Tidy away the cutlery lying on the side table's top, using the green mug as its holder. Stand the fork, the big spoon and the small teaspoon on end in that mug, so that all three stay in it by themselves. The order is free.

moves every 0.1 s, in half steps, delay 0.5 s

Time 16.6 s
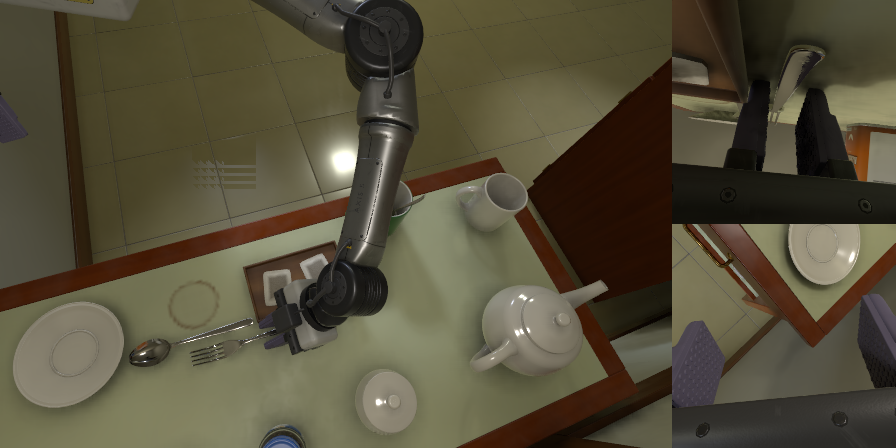C565 R407601312535581453482456412094e337506358 L490656271439576478534500406022e525589356

hold
hold
hold
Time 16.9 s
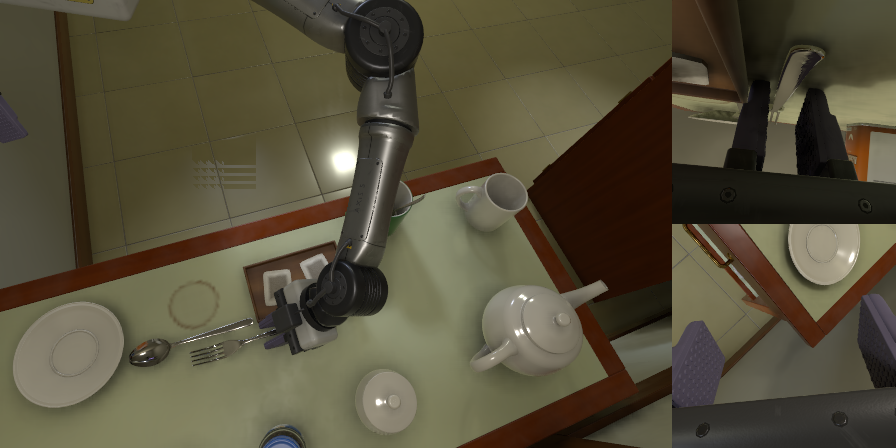C565 R407601312535581453482456412094e337506358 L490656271438576478534500406022e525589356

hold
L499490501
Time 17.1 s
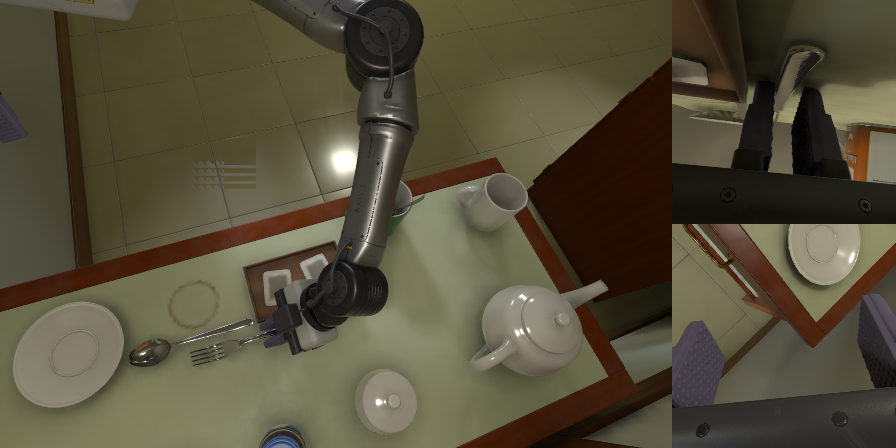C565 R407600312535581453482456412094e337506358 L490656271438576478534500406009e525589356

L500476503
L507458507491500498500
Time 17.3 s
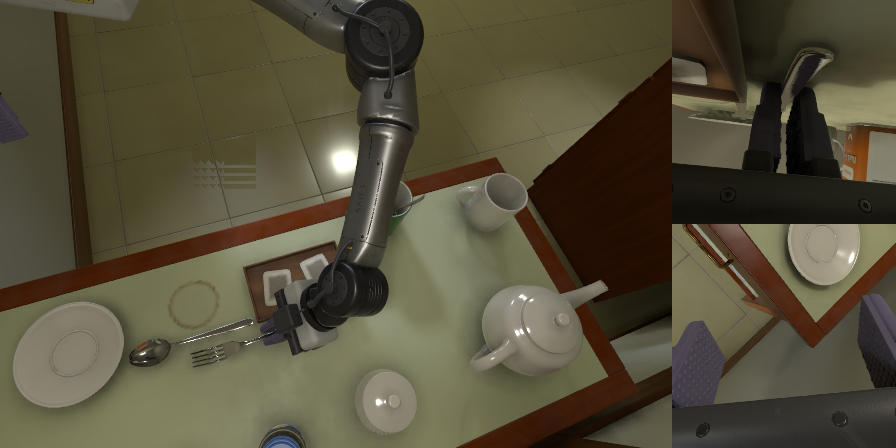C565 R407600312535581453482456412094e337506358 L490656271439576478534500406008e525589356

L519452515481500491500
L529446524468500482500
L535442532458500472500
L539438538456500465500
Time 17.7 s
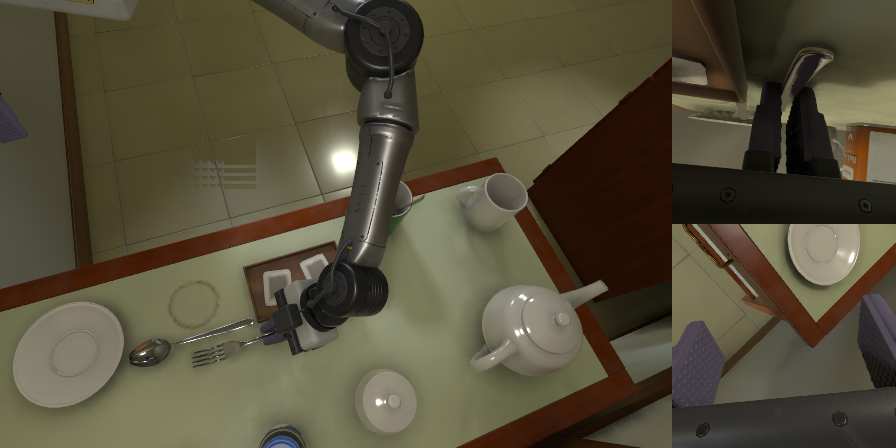C565 R406601312535581453482456412094e337506358 L490655271439576478534500406008e526588356

L543434542459502462500
L550432546464502456500
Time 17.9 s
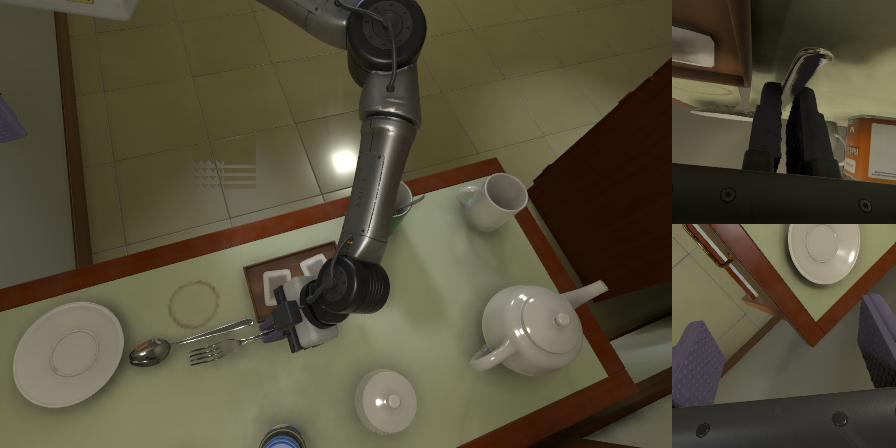C565 R406600312535581453482456412094e337506358 L490652271439576476534498406008e527587358

L555432550469500450500
L556434554478500447500
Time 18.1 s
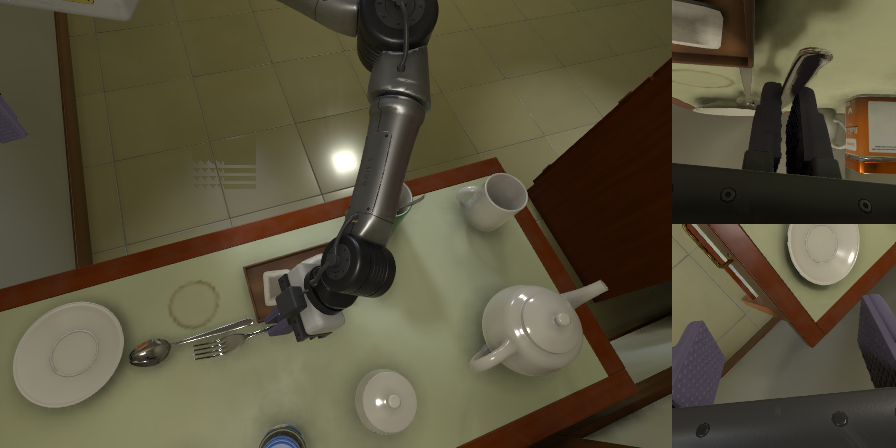C565 R407600312535581453482456412094e337506358 L494645274446577465533481407008e533583370

L556434554483502444500
L559434557490502442500e503508571
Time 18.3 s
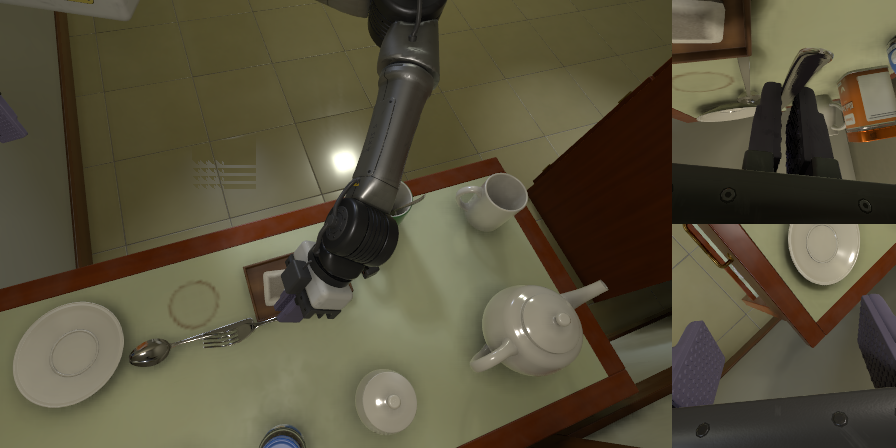C565 R406600312535581453482456412094e337506358 L498638279456577453529463412008e536582380

L559434560496500442500e501512561
L559438562504500442500
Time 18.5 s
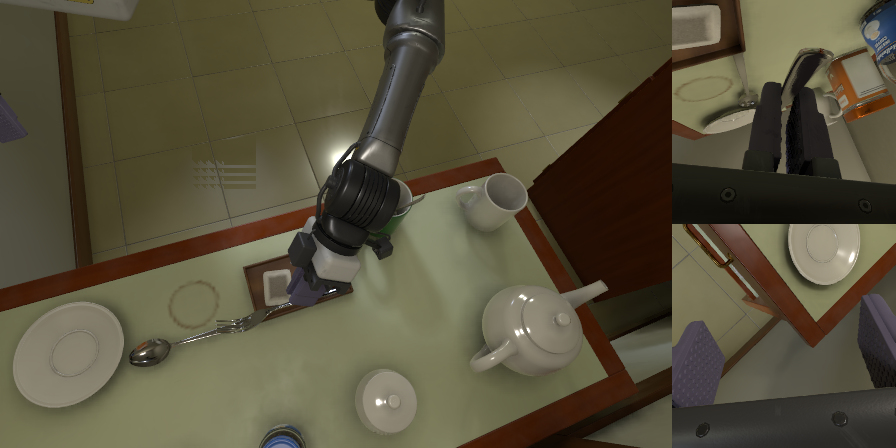C565 R406600312535581453482456412094e337506358 L504631284468576444521448417008e538581390

L558442561512500443500
L556448560520502445500
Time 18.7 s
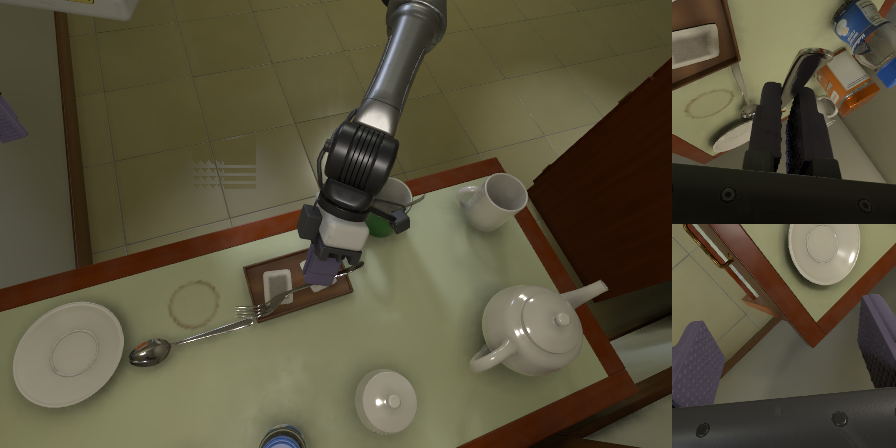C565 R406600312535581453482457412094e337506358 L508626288479576439514440421008e539581394

L555452558526500448500
L554460557535500450500
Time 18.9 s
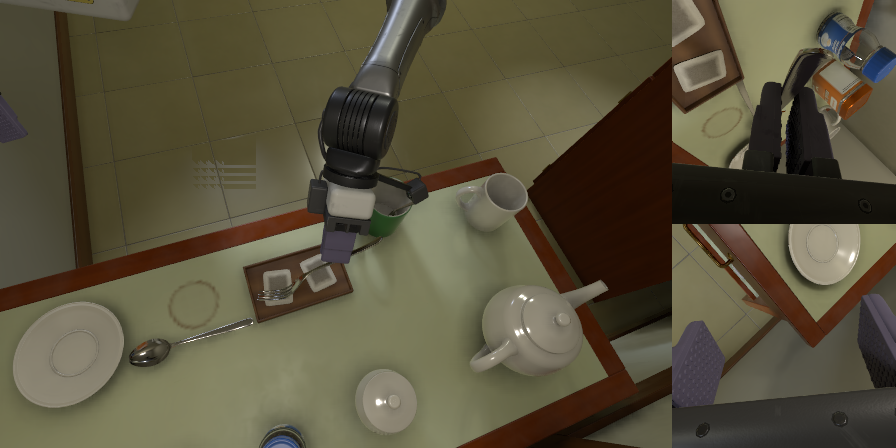C565 R406601312535581453482456412094e337506358 L514619294494576436500436423008e540582402

L549468556539502454500
L543480550545502460500
